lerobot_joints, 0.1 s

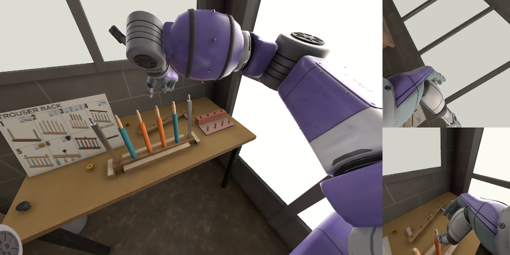R joints 129 36 -88 106 55 -99 135, 600 -123 365, 44 26 -86, 50 -87 -1, 45, tips 15 17 125, 24 78 126, 6 76 126, -10 40 67. L joints 79 14 7 128 19 -86 96, 563 216 589, 75 -65 9, -65 -76 0, 96, tips 15 12 123, 21 -106 124, 4 -106 125, -13 -107 122. Torso joints 427. Base. Head -27 40. Camera 164 -38 559, 68 -34 -65, -45 -89 0
{"right_j1.pos": 128.7, "right_j2.pos": 35.6, "right_j3.pos": -88.3, "right_j4.pos": 105.6, "right_j5.pos": 55.4, "right_j6.pos": -98.6, "right_j7.pos": 135.4, "right_grip.pos": 47, "right_thumb_x.pos": 14.8, "right_thumb_y.pos": 16.8, "right_thumb_z.pos": 124.7, "right_index_x.pos": 23.8, "right_index_y.pos": 77.7, "right_index_z.pos": 126.5, "right_middle_x.pos": 5.8, "right_middle_y.pos": 75.8, "right_middle_z.pos": 125.7, "right_ring_x.pos": -9.8, "right_ring_y.pos": 39.7, "right_ring_z.pos": 67.3, "left_j1.pos": 78.6, "left_j2.pos": 13.8, "left_j3.pos": 6.9, "left_j4.pos": 127.6, "left_j5.pos": 18.5, "left_j6.pos": -85.9, "left_j7.pos": 96.1, "left_grip.pos": 100, "left_thumb_x.pos": 15.0, "left_thumb_y.pos": 12.0, "left_thumb_z.pos": 123.1, "left_index_x.pos": 21.1, "left_index_y.pos": -105.7, "left_index_z.pos": 124.2, "left_middle_x.pos": 4.0, "left_middle_y.pos": -106.2, "left_middle_z.pos": 125.3, "left_ring_x.pos": -12.5, "left_ring_y.pos": -106.9, "left_ring_z.pos": 121.5, "t1.pos": 427.3, "forward.pos": 0.0, "left.pos": 0.0, "turn_left.pos": 0.0, "pan.pos": -26.7, "tilt.pos": 40.2}

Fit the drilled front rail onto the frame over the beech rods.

{"right_j1.pos": 128.7, "right_j2.pos": 35.6, "right_j3.pos": -88.3, "right_j4.pos": 105.6, "right_j5.pos": 55.4, "right_j6.pos": -98.6, "right_j7.pos": 135.4, "right_grip.pos": 93, "right_thumb_x.pos": 14.8, "right_thumb_y.pos": -9.2, "right_thumb_z.pos": 123.7, "right_index_x.pos": 21.8, "right_index_y.pos": 103.7, "right_index_z.pos": 124.5, "right_middle_x.pos": 4.8, "right_middle_y.pos": 100.8, "right_middle_z.pos": 125.7, "right_ring_x.pos": -11.8, "right_ring_y.pos": 66.7, "right_ring_z.pos": 117.3, "left_j1.pos": 78.6, "left_j2.pos": 13.8, "left_j3.pos": 6.8, "left_j4.pos": 127.6, "left_j5.pos": 18.5, "left_j6.pos": -86.0, "left_j7.pos": 96.1, "left_grip.pos": 100, "left_thumb_x.pos": 15.0, "left_thumb_y.pos": 12.0, "left_thumb_z.pos": 123.1, "left_index_x.pos": 21.1, "left_index_y.pos": -105.6, "left_index_z.pos": 124.2, "left_middle_x.pos": 4.0, "left_middle_y.pos": -106.2, "left_middle_z.pos": 125.3, "left_ring_x.pos": -12.6, "left_ring_y.pos": -106.9, "left_ring_z.pos": 121.5, "t1.pos": 427.3, "forward.pos": 0.0, "left.pos": 0.0, "turn_left.pos": 0.0, "pan.pos": -26.7, "tilt.pos": 40.2}
